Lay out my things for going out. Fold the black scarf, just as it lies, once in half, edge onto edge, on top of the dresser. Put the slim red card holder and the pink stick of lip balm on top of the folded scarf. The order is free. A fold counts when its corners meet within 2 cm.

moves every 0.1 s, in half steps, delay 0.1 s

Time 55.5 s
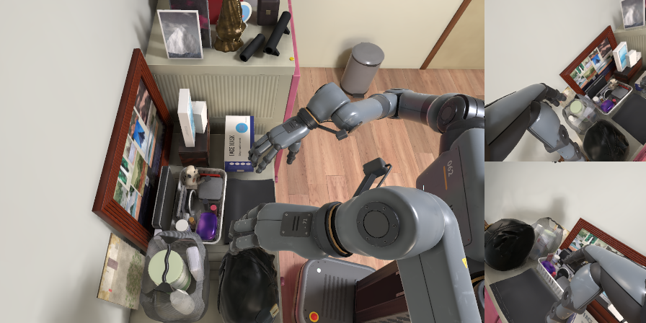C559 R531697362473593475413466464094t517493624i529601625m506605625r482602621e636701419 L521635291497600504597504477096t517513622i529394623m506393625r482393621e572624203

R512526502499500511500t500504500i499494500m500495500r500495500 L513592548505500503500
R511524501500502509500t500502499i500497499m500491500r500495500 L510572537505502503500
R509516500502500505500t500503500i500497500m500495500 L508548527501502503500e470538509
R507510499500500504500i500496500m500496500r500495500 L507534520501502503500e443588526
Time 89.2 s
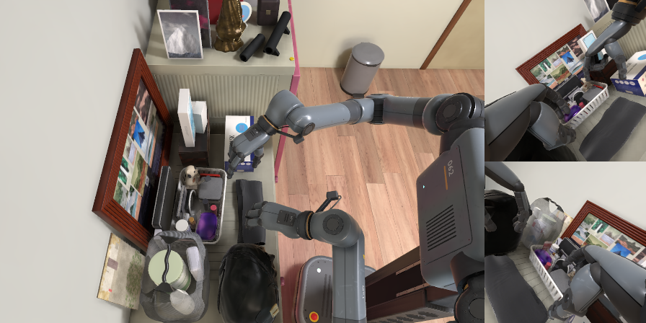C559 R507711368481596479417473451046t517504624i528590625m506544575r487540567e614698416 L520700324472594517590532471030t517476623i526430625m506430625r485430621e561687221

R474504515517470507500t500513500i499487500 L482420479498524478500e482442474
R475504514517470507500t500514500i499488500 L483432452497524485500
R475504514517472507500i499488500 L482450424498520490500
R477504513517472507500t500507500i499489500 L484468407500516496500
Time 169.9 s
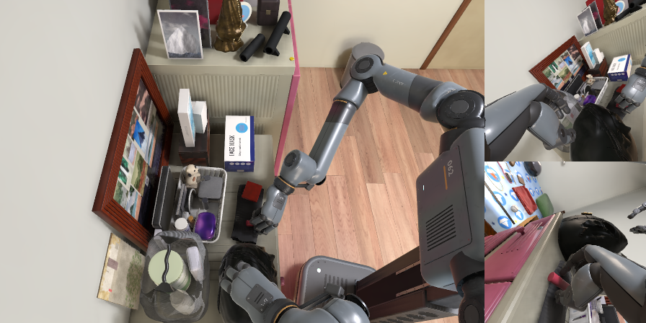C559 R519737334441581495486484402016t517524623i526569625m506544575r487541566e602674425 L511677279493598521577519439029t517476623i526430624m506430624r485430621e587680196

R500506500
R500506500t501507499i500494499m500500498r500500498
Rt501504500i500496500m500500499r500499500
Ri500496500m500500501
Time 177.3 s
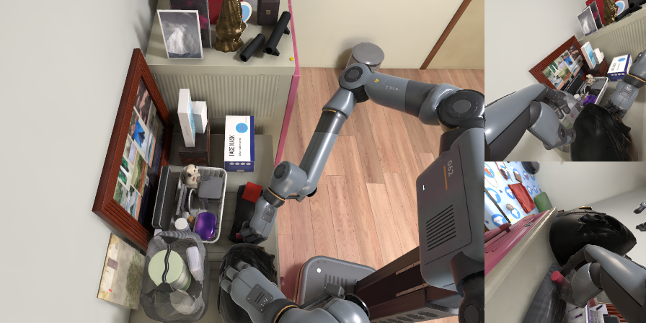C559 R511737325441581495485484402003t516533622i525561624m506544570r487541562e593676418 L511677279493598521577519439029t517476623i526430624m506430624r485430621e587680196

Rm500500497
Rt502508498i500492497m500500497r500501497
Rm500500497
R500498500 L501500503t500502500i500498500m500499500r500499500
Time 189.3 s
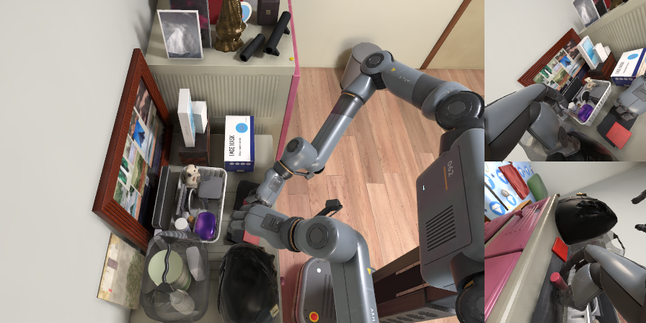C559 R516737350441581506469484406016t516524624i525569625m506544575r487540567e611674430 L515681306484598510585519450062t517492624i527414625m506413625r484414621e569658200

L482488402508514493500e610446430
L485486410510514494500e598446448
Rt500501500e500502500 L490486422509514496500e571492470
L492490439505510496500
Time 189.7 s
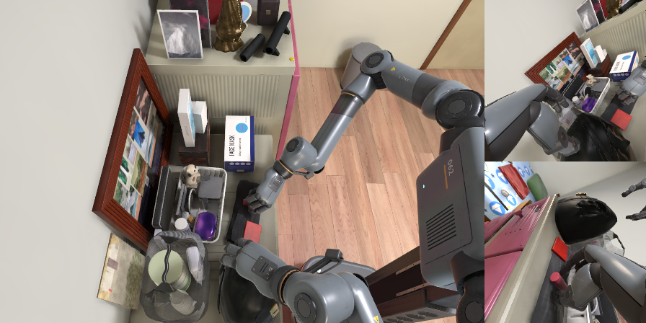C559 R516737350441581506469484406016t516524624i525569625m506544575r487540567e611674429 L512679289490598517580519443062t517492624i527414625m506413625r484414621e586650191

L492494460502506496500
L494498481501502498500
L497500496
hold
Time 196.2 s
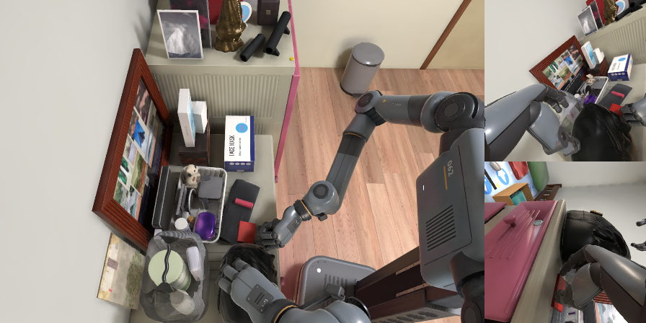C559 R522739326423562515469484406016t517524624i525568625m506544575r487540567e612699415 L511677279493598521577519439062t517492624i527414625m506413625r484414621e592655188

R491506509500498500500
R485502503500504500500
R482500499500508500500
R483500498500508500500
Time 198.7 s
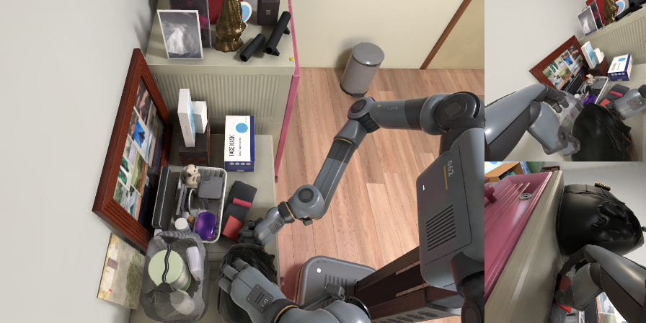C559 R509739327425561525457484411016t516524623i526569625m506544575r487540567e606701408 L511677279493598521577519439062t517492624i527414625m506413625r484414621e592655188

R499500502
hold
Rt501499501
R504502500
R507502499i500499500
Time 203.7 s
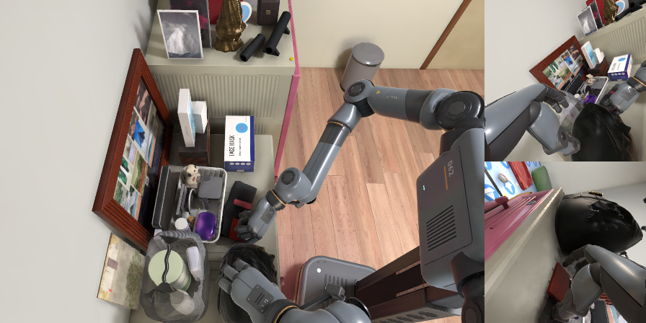C559 R507739329429570508476487404052t513500623i528592625m506544575r487540567e600689416 L511677279493598521577519439062t517492624i527414625m506413625r484414621e592655188

R517504502498496499500t506499500
R518504501498496499500t507499500
R518504501498494499500t507499500
R515506501498494499500t507499501
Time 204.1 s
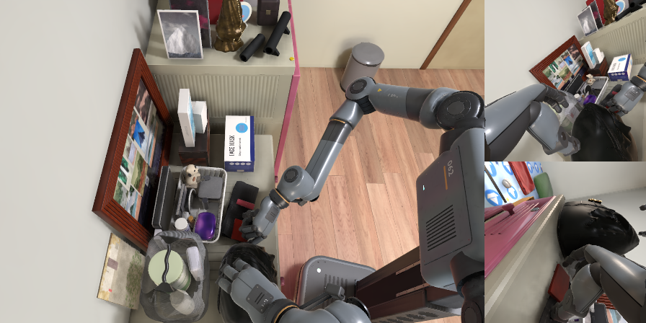C559 R510738329429570505480487403052t515500623i528592625m506544575r487540567e602688418 L511677279493598521577519439062t517492624i527414625m506413625r484414621e592655188

R515506501498494499500t507499501
R515506501t507499501
R511506501499498497500
Rt508500500
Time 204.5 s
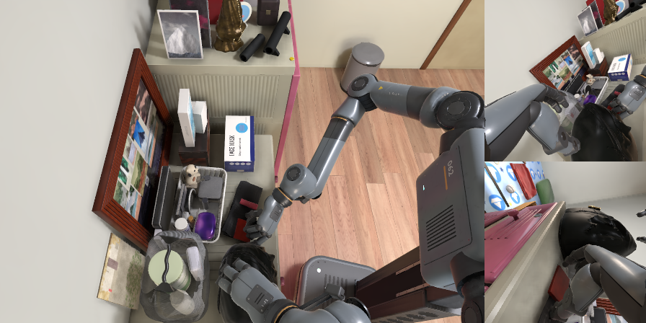C559 R513738329429570503484487402053t515499624i528592625m506544575r487540567e602686419 L511677279493598521577519439062t517492624i527414625m506413625r484414621e592655188

hold
hold
hold
Rt508500500
R502506501
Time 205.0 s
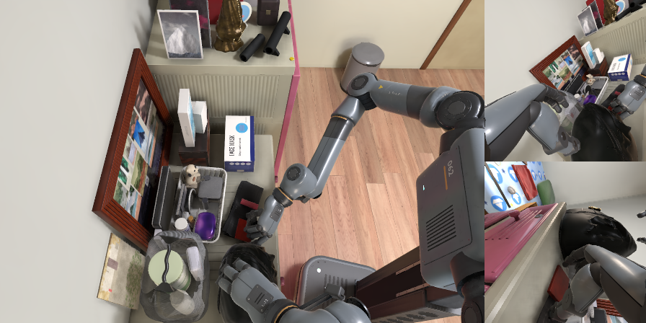C559 R513738329429570503484488402053t516499623i528592625m506544575r487540567e602686419 L511677279493598521577519439062t517492624i527414625m506413625r484414621e592655188

R499502502501502498500
R497496501504504497500
R493494501505508498500
R488494501503512499500t504500501
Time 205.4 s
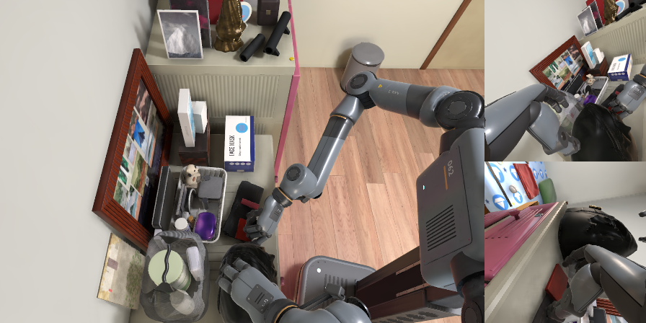C559 R512737330429571507481491402053t522499623i528592625m506544575r487540567e600684419 L511677279493598521577519439062t517492624i527414625m506413625r484414621e592655188

R487496500501514498500t501500501
R484502500500514500500t499501500
R489508499t497501500
R496512500t497501500
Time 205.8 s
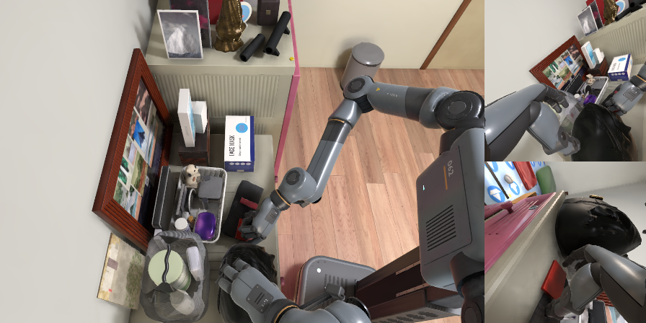C559 R509737330431571513473492404053t522499624i528592625m506544575r487540567e599686417 L511677279493598521577519439062t517492624i527414625m506413625r484414621e592655188

R497508501500500500500t497501500
hold
Rt499501500
Rt500502500i500498500
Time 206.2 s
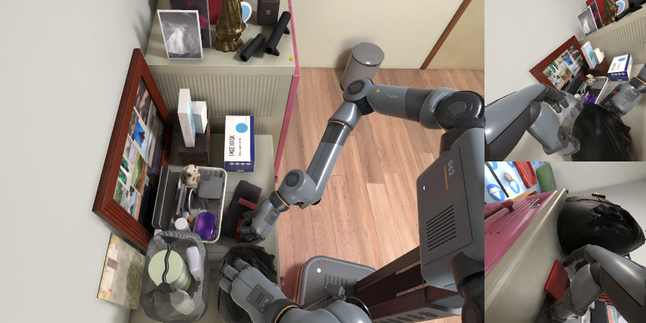C559 R509738330431571514473492404052t517500624i528592625m506544575r487540567e599688416 L511677279493598521577519439062t517492624i527414625m506413625r484414621e592655188

Rt500503500i500496500
Rt501510501i499490501m500500497r500500498
Rt501517500i499484500r500500497
R500500500t502517500i499485499m500500497r500500497
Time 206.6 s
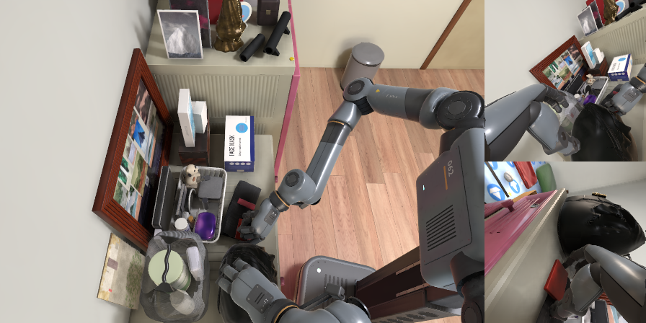C559 R509739330431571514473492404041t516507624i527583626m506544573r487540565e599688416 L511677279493598521577519439062t517492624i527414625m506413625r484414621e592655188

Rt502516499i499487498m500500497r500500497
Ri499487498m500500497r500500497
Rt502516499i499486499m500500497r500500497
Rt502516499i499485499m500500497r500500497
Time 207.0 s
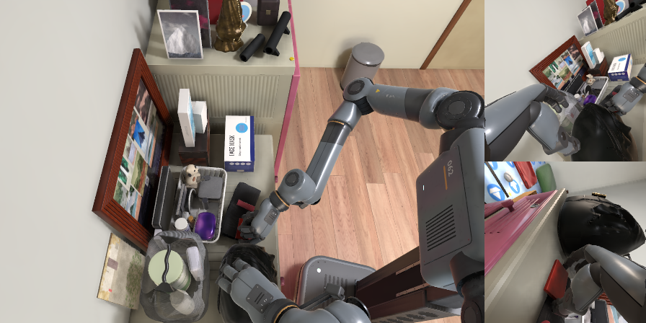C559 R509739330431571514473492404039t515508624i527583625m506544569r487540561e599688416 L511677279493598521577519439062t517492624i527414625m506413625r484414621e592655188

Ri499485498m500500497r500500497
hold
Rt503516499m500500497r500501498
hold
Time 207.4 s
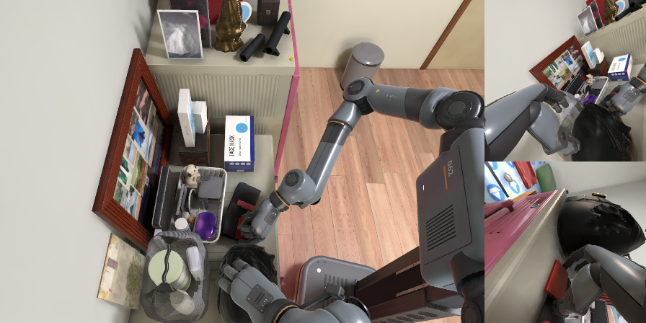C559 R509739330431571514473492404038t514508624i527582625m506544566r487540558e599688416 L511677279493598521577519439062t517492624i527414625m506413625r484414621e592655188

R500492500499502497500
R498484499m500501498r500501499e486478506
R497476501498502495500e483470507
R495476502498502492500
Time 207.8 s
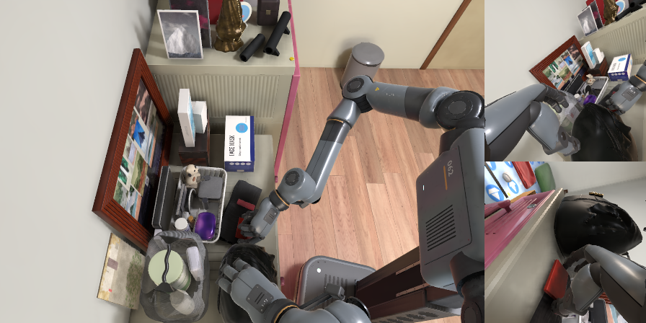C559 R509736330433573514471492405039t515509624i527583625m506545563r487542557e597684417 L511677279493598521577519439062t517492624i527414625m506413625r484414621e592655188

R490478506497506489500
R484482509497510485500
R477486513494512481500
R474490515494514481500
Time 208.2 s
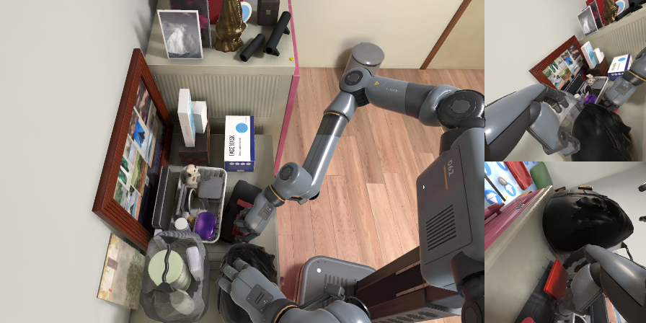C559 R506732331440578516466492406039t515509624i527583625m506545563r487542557e594679417 L511677279493598521577519439062t517492624i527414625m506413625r484414621e592654188

R476492515493514483500
R480494512496512486500
R489496508498506492500
hold
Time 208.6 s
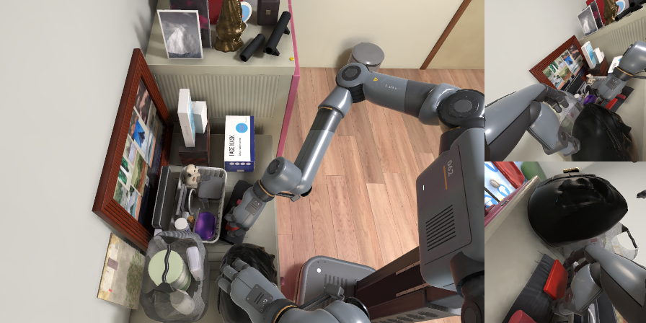C559 R501731334451586517456493410039t515509624i527583625m506545563r487542557e589673416 L511677279493598521577519439062t517492624i527414625m506413625r484414621e592654188

R502500501
hold
hold
hold
R494504494502502501500
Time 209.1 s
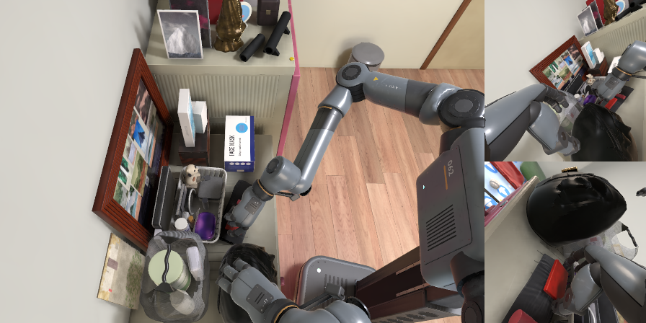C559 R502731334452586517456493410039t515509624i527583625m506545563r487542557e589673416 L511677279493598521577519439062t517492624i527414625m506413625r484414621e592654188

R487508491
R486510488501502503500
R486512488
R492514494499502502500
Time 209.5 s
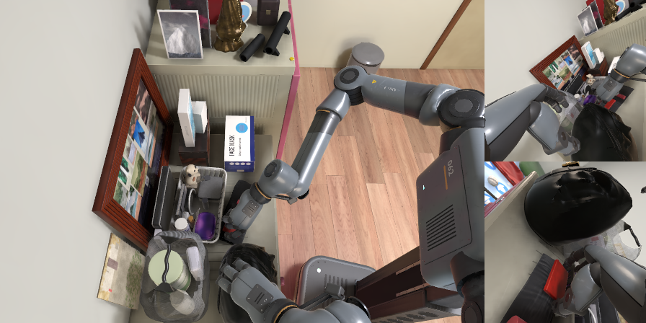C559 R499733332451585518456494411039t515509624i527583625m506545563r487542557e587675413 L511677279493598521577519439062t517492624i527414625m506413625r484414621e592654188

R496516498
R499516502497500501500
R502514501
R504514500497498501500
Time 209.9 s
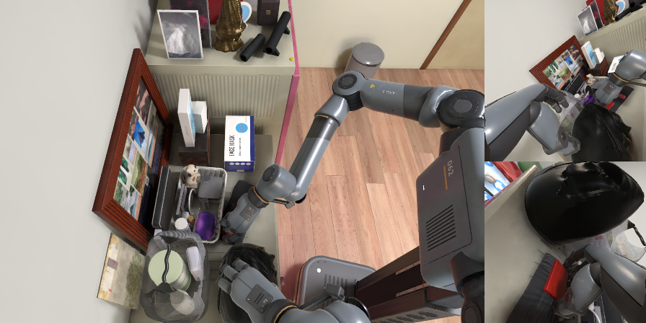C559 R498736331450585518455493411039t515509624i527583625m506545563r487542557e587678412 L511677279493598521577519439062t517492624i527414625m506413625r484414621e592654188

R504514500
R509510500499496502500
R514508499500494500500
R516508500500492500500
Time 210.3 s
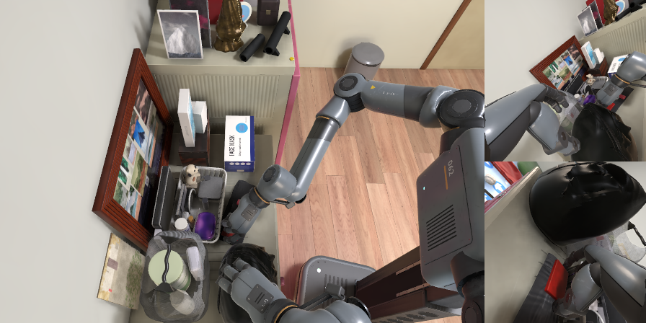C559 R499737331449584515457490410039t513509624i527583625m506545563r487542557e589679412 L511677279493598521577519439062t517492624i527414625m506413625r484414621e592654188

R515508501501492498500
R515508501501494498500
R513506500501494498500t504516499i499484499r500501500
R511506501t504512499i499488499m500499503r500500502
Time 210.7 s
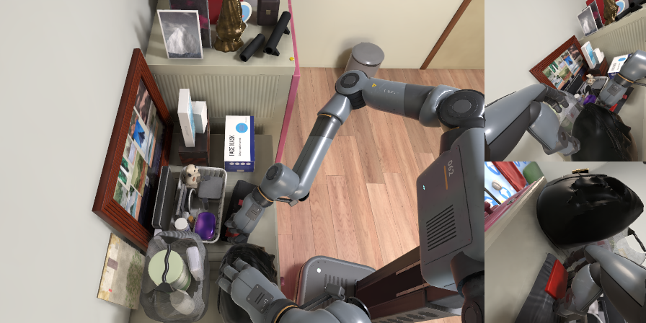C559 R502737331448584513461490408038t513509624i527583625m506545563r487542557e590678414 L511677279493598521577519439062t517492624i527414625m506413625r484414621e592654188

R506504501t504503500i500497500m500498507r500499505
R503504499502500496500t503496500i500503500m500500508r500497507
Rt503496500i500504500m500501507r500498507
Rt503496500i500504500m500500506r500500505
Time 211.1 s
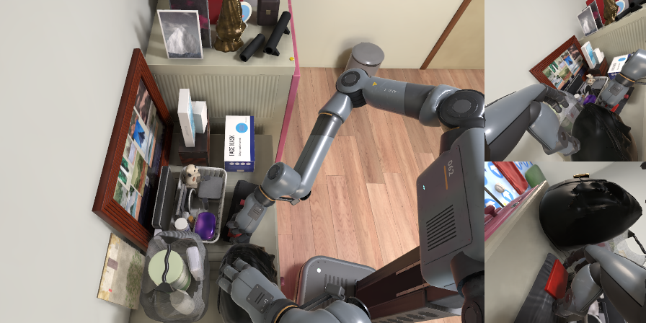C559 R503737331448585513463491408041t515507623i527585625m506544570r487540563e590677414 L511677279493598521577519439062t517492624i527414625m506413625r484414621e592654188

Rt503497500
Rt503497500i500503500
Rt503495500i500504500
R501504503500500500500t503493500i500506500
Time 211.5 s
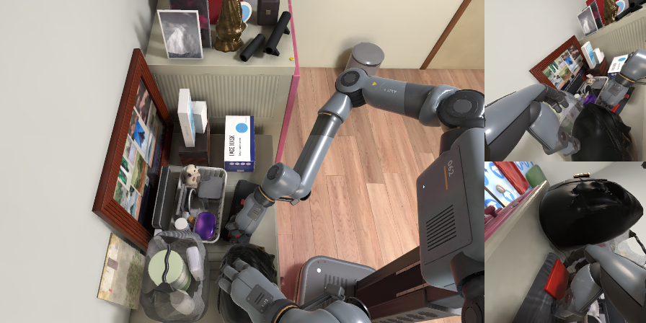C559 R503737331449585513463492407043t516506623i527587625m506543575r487541566e589677414 L511677279493598521577519439062t517492624i527414625m506413625r484414621e592654188

Rt503493500i500506500
Rt503494500
Rt503495500
Rt501504501i500495501m500500499
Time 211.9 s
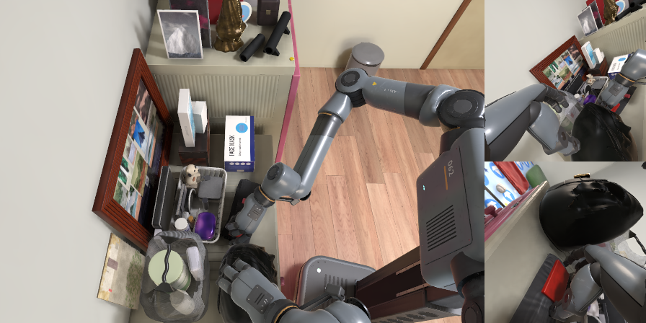C559 R503737331448585513463492407052t517500624i528594625m506543575r487541566e590677414 L511677279493598521577519439062t517492624i527414625m506413625r484414621e592654188

Rt500512501i499488501m500500497r500500497
Rt500501500i500499500m500501500r500499500
Rt501505500i500497500m500500499r500499500
R500504500t501511500i499492500m500500497r500500498
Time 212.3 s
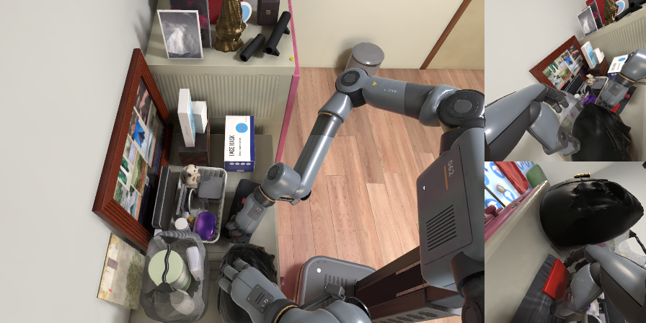C559 R503737331449585513463492407045t516504624i527588626m506544574r487540565e590677414 L511677279493598521577519439062t517492624i527414625m506413625r484414621e592654188

Rt501513500i499488500r500500497
Rt502509500i500492500m500500497r500500497
Rt502500499i500501499m500500497r500500497
Rt502498499i500504499m500500497
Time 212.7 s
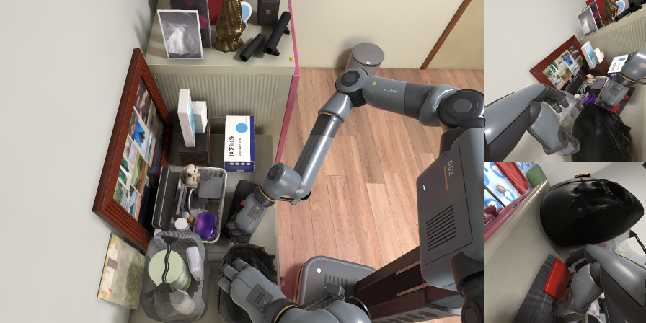C559 R503738331449585513463492407039t515508624i527583626m506544570r487540563e590677414 L511677279493598521577519439062t517492624i527414625m506413625r484414621e592654188

Rt502499500i500502500m500501500r500501500
Rt502502500i500499500m500500502r500501502
Rm500500504r500500503
hold
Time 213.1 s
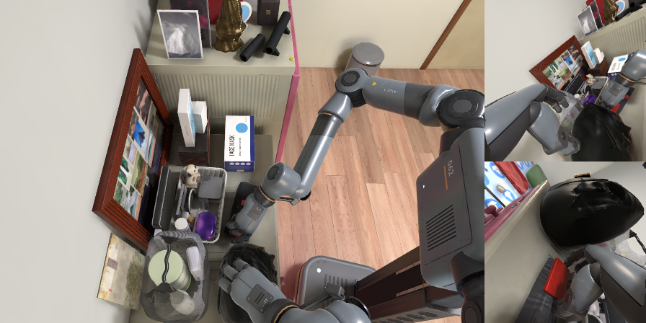C559 R503738331449585513463492407041t515507623i527585625m506544570r487541562e590677414 L511677279493598521577519439062t517492624i527414625m506413625r484414621e592654188

Rm500500502r500500502
Rr500500501
R500496500m500500501
R500484500
R500472500
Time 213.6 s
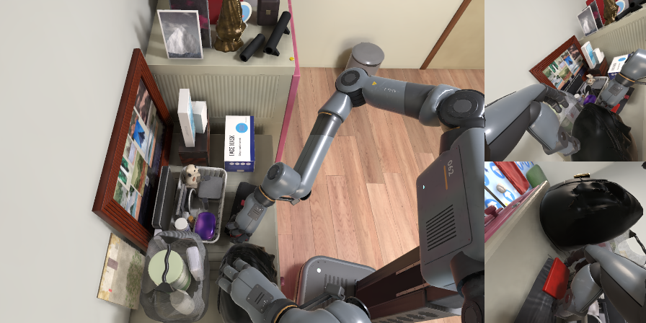C559 R503737331449585513463492407040t516508623i527585625m506544573r487541565e590677415 L511677279493598521577519439062t517492624i527414625m506413625r484414621e592654188

R500466500
R502460501
R503458504
R515454515
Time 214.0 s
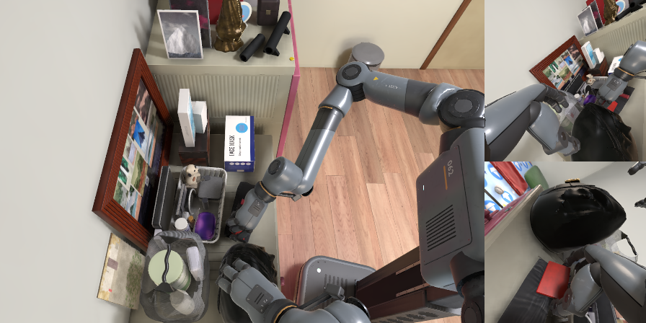C559 R503728331449585513463491407040t517508623i527585625m506544573r487541565e589671417 L511677279493598521577519439062t517492624i527414625m506413625r484414621e592654188

R530450537e527452539
R544446553t500494500i501505500m500500502r500500502
R554446561t500493500i501506500
R558446565
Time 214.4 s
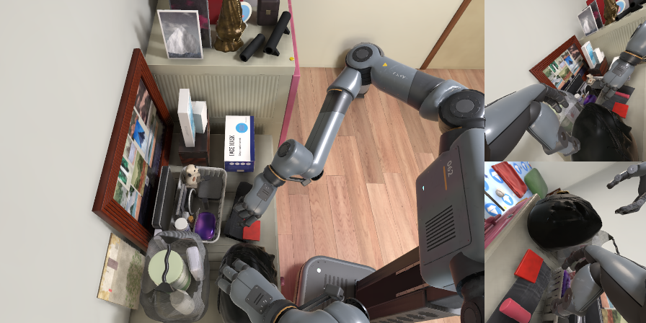C559 R511717341448585513463491407045t517505623i527588625m506544574r487540566e598661427 L511677279493598521577519439062t517492624i527414625m506413625r484414621e592654188

R557446567
R555446563
R555446563
R555448563
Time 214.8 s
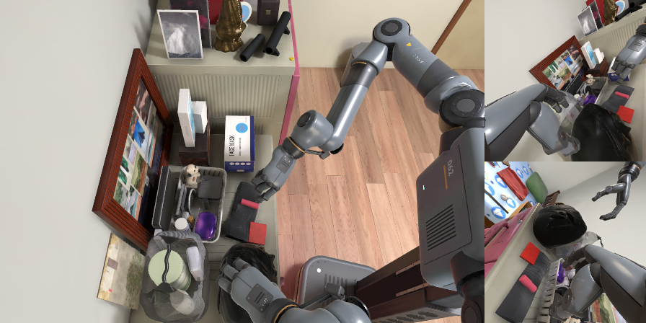C559 R523705355448585513463491407048t517502623i528590625m506544575r487541567e615647436 L511677279493598521577519439062t517492624i527414625m506413625r484414621e592654188

R553448562
R542460545e567426497
R523478524501500498500e531428489
R509490514e510436485
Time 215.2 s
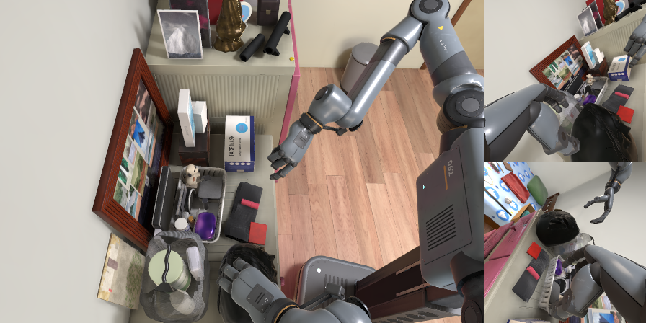C559 R532697364448584513463491407048t517502623i528590625m506544575r487541567e628635437 L511677280493598521577519439062t517492624i527414625m506413625r484414621e592655188

R505494512e508446486
R505494512e508460486
R508494511e508468489
R509494509e506478492
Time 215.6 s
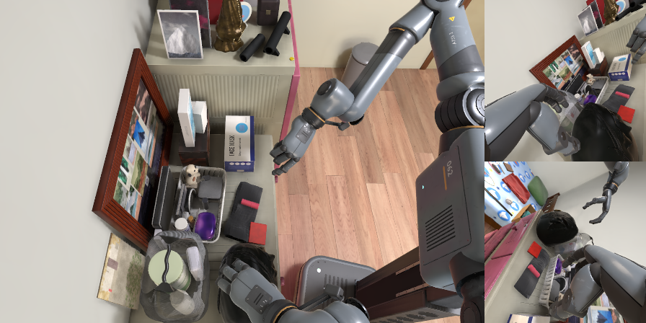C559 R533695367449585513463492407048t517502623i528590625m506544575r487541567e631622434 L511677279493598521577519439062t517492624i527414625m506413625r484414621e592655188

hold
hold
hold
hold
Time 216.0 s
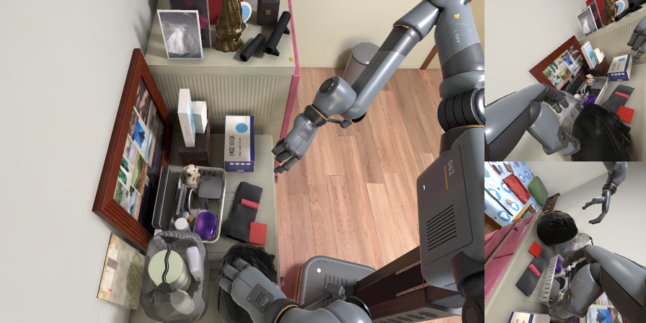C559 R534695367449585513463491407048t517502623i528590625m506544575r487541567e632621433 L511677280493598521577519439062t517492624i527414625m506413625r484414621e592654188

hold
R497508489501500503500
R493518478503498504500i500501500
R487534461503496506500
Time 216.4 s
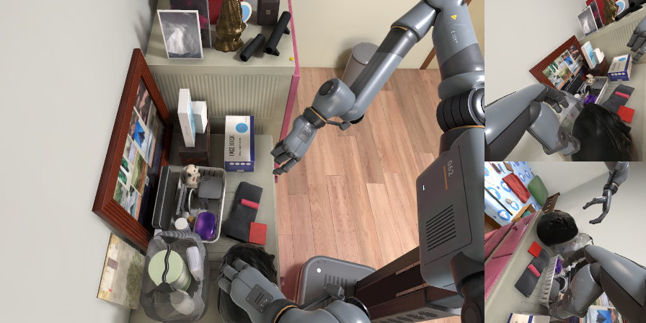C559 R533696366448584513463492407048t517502623i528590625m506544575r487541567e631621433 L511677279493598521577519439062t517492624i527414625m506413625r484414621e592654188

R479546446502492508500t500499500
R476554435502492510500
R476556430501492512500i500501500
R477556429502492513500
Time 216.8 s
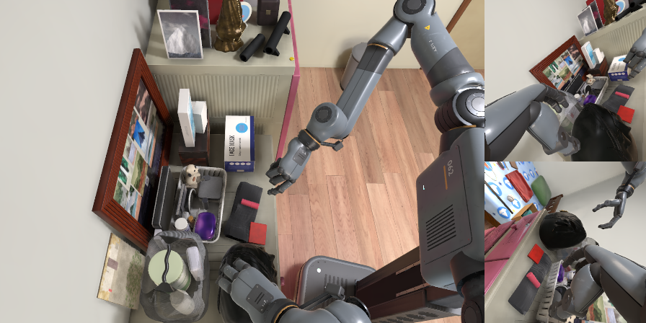C559 R528708352441580512469492405050t517501623i528591625m506544575r487541567e613635434 L511677279493598521577519439062t517492624i527414625m506413625r484414621e592654188

R479556430502490513500t500499500
R478556431502490513500e432572475
R477556433503492511500i500501500
R477558433503492511500
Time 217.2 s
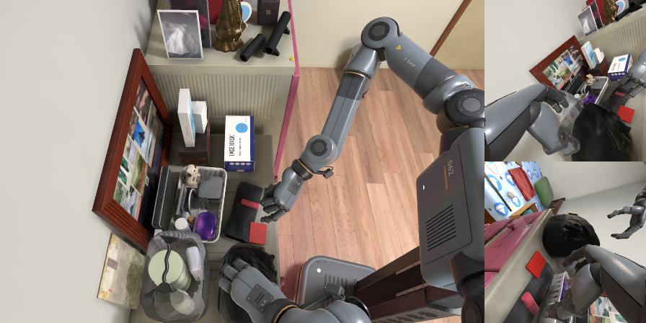C559 R524718339435575510475491404051t517501623i528592625m506544575r487541567e602647430 L511677279492598521577519439062t517492624i527414625m506413625r484414621e592654188

R479558439503492511500
R486554458
R494548481500498504500
R501540494
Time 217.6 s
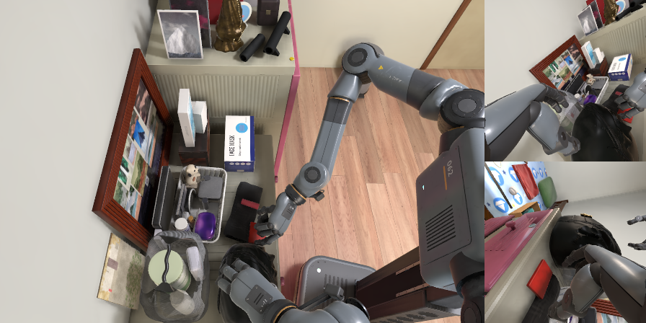C559 R520731328430571509480492402051t517501623i528592625m506544575r487541567e592665422 L511677279493598521577519439062t517492624i527414625m506413625r484414621e592654188

R503530499
R502516501
hold
hold
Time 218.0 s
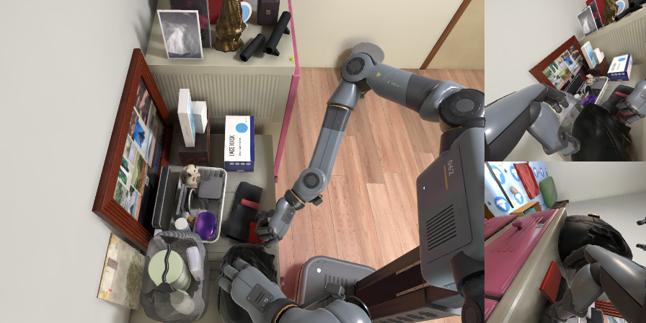C559 R520736328430571508480491402051t517501623i528592625m506544575r487541567e593669421 L511677280493598521577519439062t517492624i527414625m506413625r484414621e592654188

R498500499
hold
hold
R502506501
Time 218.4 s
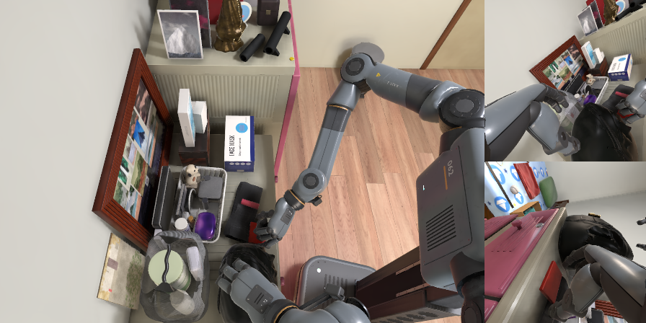C559 R520736328430571508480491402051t517501623i528592625m506544575r487541567e593669421 L511677279493598521577519439062t517492624i527414625m506413625r484414621e592654188

R501516498
R499520497
R499518497
R500510500
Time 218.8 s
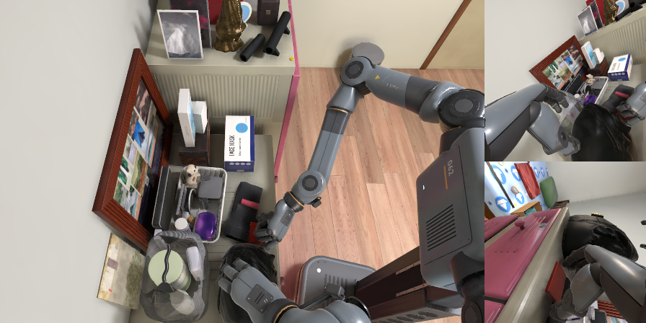C559 R520739327430571508480492402051t517501623i528592625m506544575r487541567e593671420 L511677279493598521577519439062t517492624i527414625m506413625r484414621e592654188

hold
hold
R500500500t500504501i500498500
Rt500510501i499492500
Rt500512500i499489500
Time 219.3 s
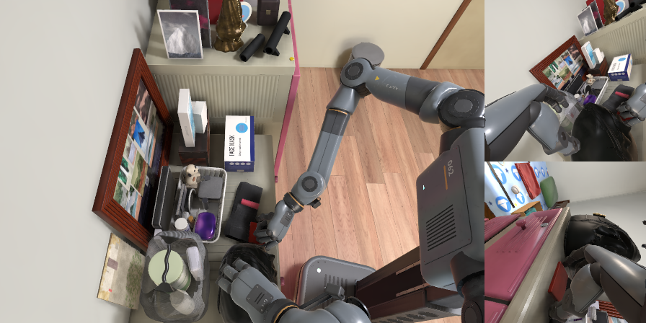C559 R520740327430571508480491402049t517502624i528591625m506544575r487541567e593672420 L511677279493598521577519439062t517492624i527414625m506413625r484414621e592654188

Ri499489500
Rt501502500i500496500m500500499
Rt501508500i499491500m500500497r500500497
Rt501513499i499486499
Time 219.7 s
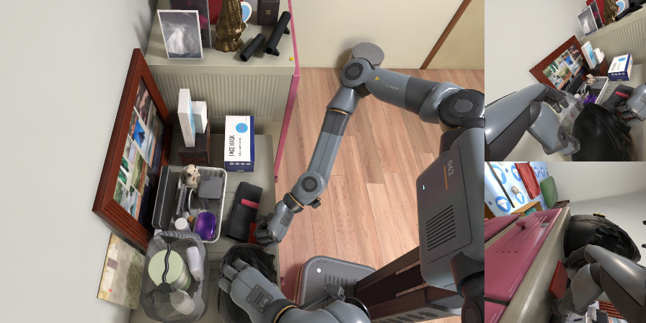C559 R520740327430571508480491402040t517508624i527585625m506544574r487541566e593673420 L511677279493598521577519439062t517492624i527414625m506413625r484414621e592654188

Rm500500497r500500497
Rt501516499i499484499m500500497r500500497
Ri499484498m500500497r500500497
Rm500500497r500500497
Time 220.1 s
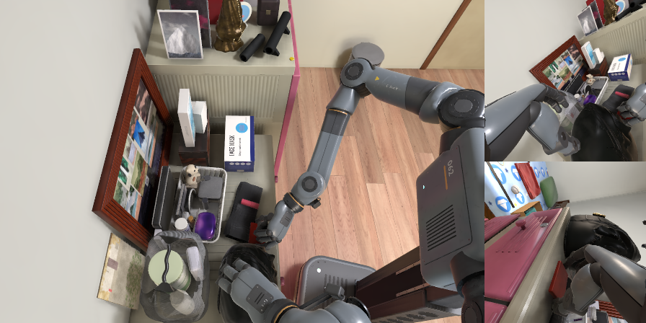C559 R520740327430571508480491402038t516510624i527584625m506544571r487541563e593673420 L511677279493598521577519439062t517492624i527414625m506413625r484414621e592654188

Rt503516499i499484498m500500497r500500497
hold
Rm500500497r500501497
hold
